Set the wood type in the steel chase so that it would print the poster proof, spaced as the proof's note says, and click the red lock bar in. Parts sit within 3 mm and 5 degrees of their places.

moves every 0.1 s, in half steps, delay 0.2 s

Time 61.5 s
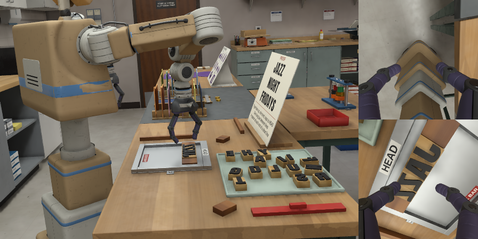C514 R500599576500600500414500449055t500464646i500536646e519503529 L416588685500600501599500486056t500537646i500464647e376494711

R486502628503426501500
R486504628503426501500
R488508620502430499500
R489510604502440499500
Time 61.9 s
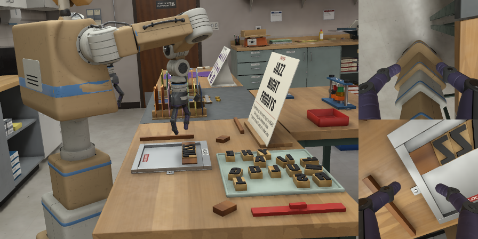C514 R496599608499600499462499408055t500464646i500536646e510503563 L416588686500600501599500486056t500537646i500464647e376494711

R494510579502454499500
R496506551503468498500
R500502524503484498500
hold
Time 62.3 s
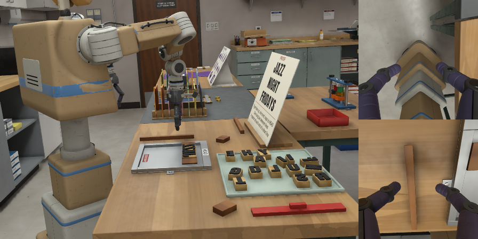C514 R494601625499600498495498400055t500464646i500536646e500505577 L415588686500600501599500486056t500537646i500464647e376494711

R501498497503500501500
hold
R495500496500500500500t500506500i500494500
R476508497t500512500i500488500
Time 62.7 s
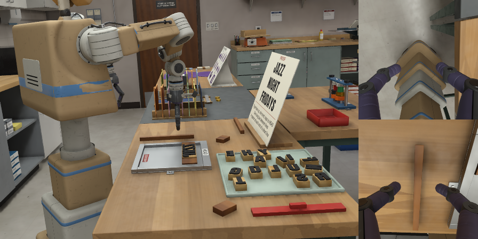C514 R494602628500600500499500400055t500464646i500536646e498505579 L416588686500600501599500486056t500537646i500464647e376494711

R454516497t500512500i500488500
R443522498t500511500i500488500
R446522498502500499500t500503499i500495499
R464518500t500503500i500496500
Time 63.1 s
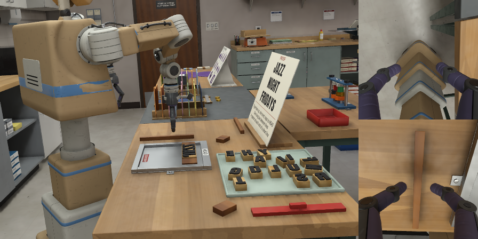C514 R486605628500600500499500400032t500476646i500524647e496508582 L415588686500600501599500486056t500537646i500464647e376494711

R489514498t500503499i500496499
R501522497t500508498i500490497
R499530496t500501500i500498500
R498520497t500504499i500493498
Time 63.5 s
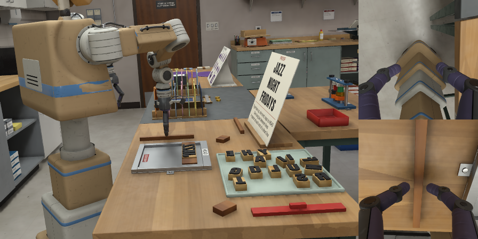C514 R482610628500600500499500400021t500481645i500518646e494511583 L416588686500600501599500486056t500537646i500464647e376494711

Rt500497502i500505502
hold
Ri500505502
hold
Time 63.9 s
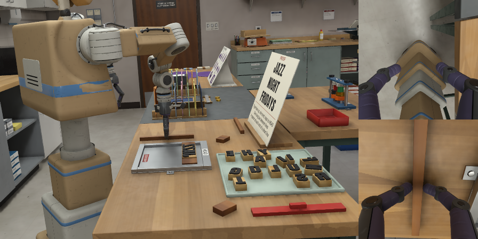C514 R481613628500600500499500400018t500482645i500516645e494513584 L415588686500600501599500486056t500537646i500464647e376494711

Rt500499500
R502496496
Re497492502
hold
hold
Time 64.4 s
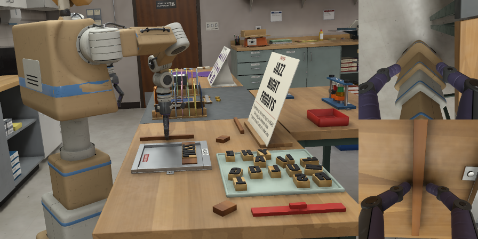C514 R482613628500600500499500400024t500479646i500520647e494513584 L416588686500600501599500486056t500537646i500464647e376494711

R501498497
hold
Rt500506500i500495500
hold
Ri500495500
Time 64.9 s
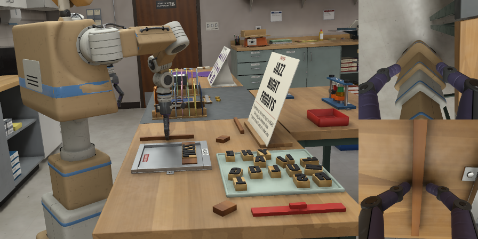C514 R482613628500600500499500400022t500480646i500519647e494512584 L416588686500600501599500486056t500537646i500464647e376494710

Rt500506500i500494500
Rt500506500i500494500
Rt500505498i500493497
Rt500512494i500481491
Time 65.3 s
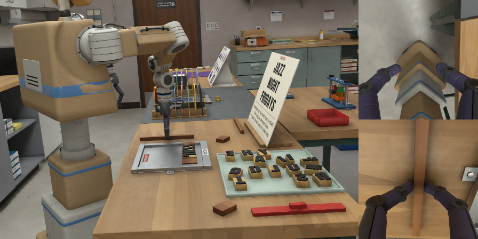C514 R482613628500600500499500400012t500486647i500515648e494512584 L415588686500600501599500486056t500537646i500464647e376494710

Rt500519489i500470483
R498484497t500521489i500469483
R498460497t500521489i500469483
R501448484500510500500
R504446463500526500500
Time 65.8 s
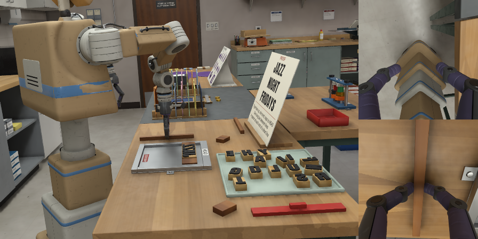C514 R482611628500600500499500400009t500487646i500514646e494510583 L416588686500600501599500486056t500537646i500464647e376494710

R505458436500546500500
R508470409498568501500
R512480390499584503500
R512488383501588502500
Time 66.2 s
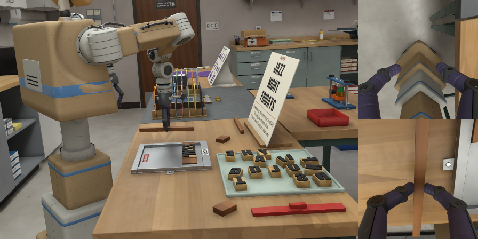C514 R483602621501600501481501402009t500488646i500514646e500505577 L415588686500600501599500486056t500537646i500464647e376494710

R511496378498592501500
R510504380497592502500e537508409
R510510380498592501500
R509512392498582501500
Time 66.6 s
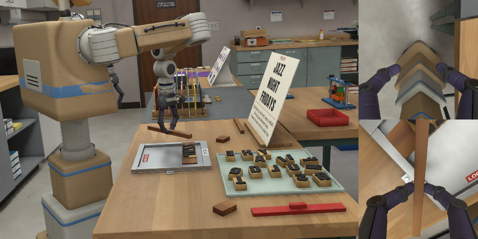C514 R486599594500600501420501440009t500488646i500514646e515506552 L416588686500600501599500486056t500537646i500464647e376494711

R507514411498568501500
R505512436498550501500
R503506462498530501500
R500500483497512499500
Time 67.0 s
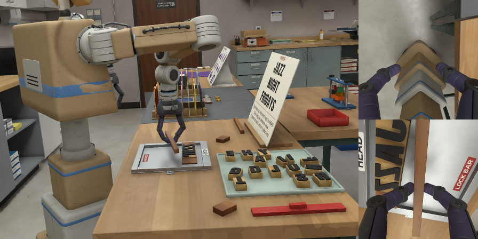C514 R488602574500600501401500487009t500488646i500514646e519509538 L416588685500600501599500486056t500537646i500464647e376494711

hold
R498498501
hold
R497506499497500499500
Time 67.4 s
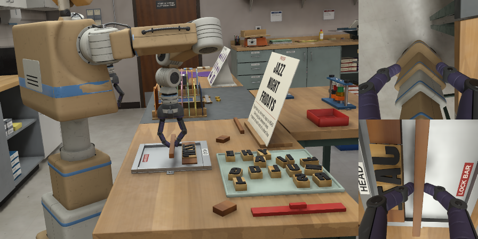C514 R489603569500600500400500501009t500488646i500514646e519510534 L416588686500600501599500486056t500537646i500464647e376494711

R497518499491500501500
R498526501489500502500
R498524501
R498518501
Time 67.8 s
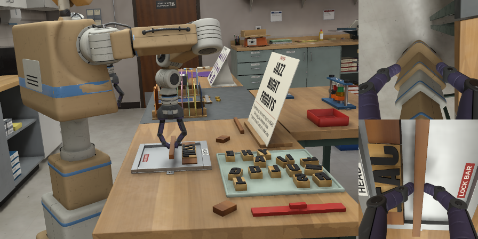C514 R489605570500600497400500501009t500488646i500514646e519512536 L416588685500600501599500486056t500537646i500464647e376494711

R499508506
R499504506503500498500
R498506501506500498500
R499510498509500499500
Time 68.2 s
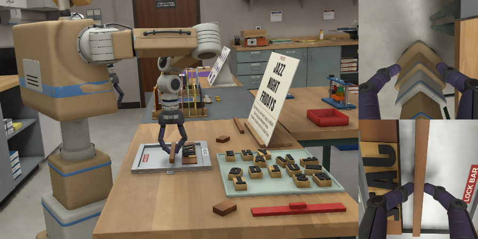C514 R489610571500600494400500501009t500488646i500514646e519515539 L416588685500600501599500486056t500537646i500464647e376494711

R499510498507500500500
hold
R497500499
hold
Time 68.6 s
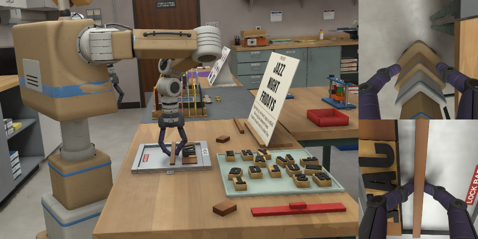C514 R489612570500600499400500501009t500488645i500514646e519517536 L416588685500600501599500486056t500537646i500464647e376494711

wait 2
Rt500510496i500483493
Rt500501500i500499500
Rt500498500i500502500
Rt500496500i500504500
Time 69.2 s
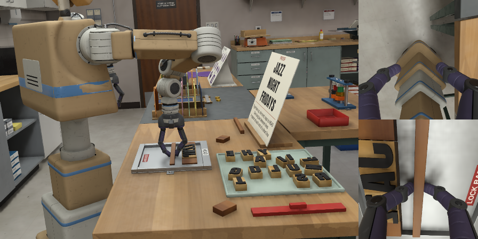C514 R489612571500600499400500501011t500487646i500514647e519517536 L416588685500600501599500486056t500537646i500464647e376494711

Rt500496499i500504499
Ri500503500
Rt500498500
hold
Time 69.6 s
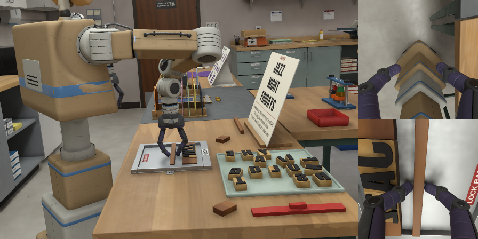C514 R489612571500600499400500501020t500482645i500519646e519517536 L416588686500600501599500486056t500537646i500464647e376494711

R499488498
R499470498
R496464498500480500500t500499500e503468498
R494474499500448500500e499478506
R490488500500420500500e498492508
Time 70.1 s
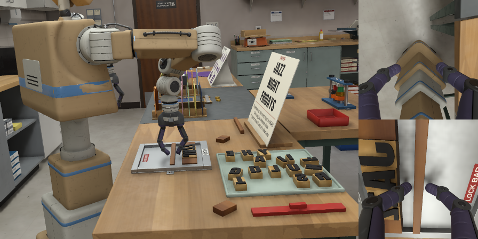C514 R489608571500600499400500499021t500481646i500519647e519513536 L416588685500600501599500486056t500537646i500464647e376494711

R487496499500404500500e500496510
R486500500500396500500e499500513
R486500500500394500500e499500513
R487500499500400500500e498502511
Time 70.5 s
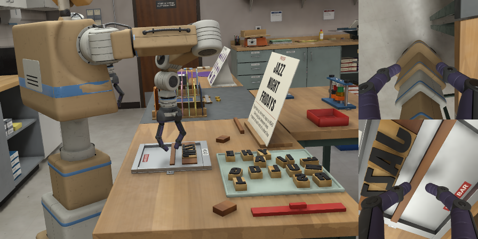C514 R487606571500600499419500442022t500481646i500519647e519512538 L416588685500600501599500486056t500537646i500464647e376494711

R489500498500410500500e500500507
R490504500500424500500e502504506
R493510500501444502500e498510504
R494516499501464502500
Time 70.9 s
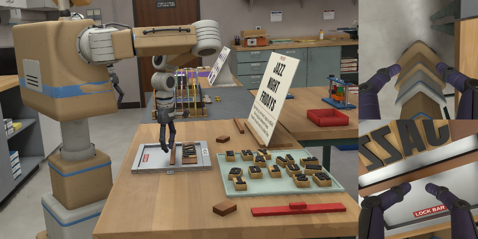C514 R484607571500600499477500403022t500481646i500519647e518513540 L416588685500600501599500486056t500537646i500464647e376494711

R498520497502484499500
R505518497
R516508499500500500500
R525500497
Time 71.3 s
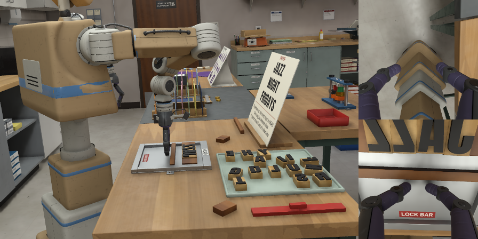C514 R484611571500600500499500400022t500481646i500519647e518515540 L416588686500600501599500486056t500537646i500464647e376494711

R532498497
R535498498
R534498496
R528496498
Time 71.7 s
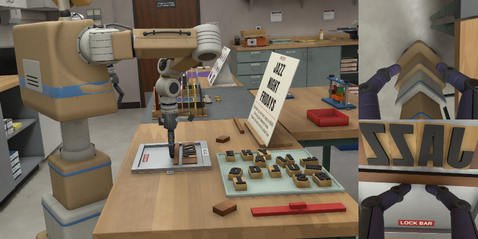C514 R490612571500600500499500400022t500481646i500519647e519515535 L416588685500600501599500486056t500537646i500464647e376494711

R519496499
R510498500
R504498499
hold
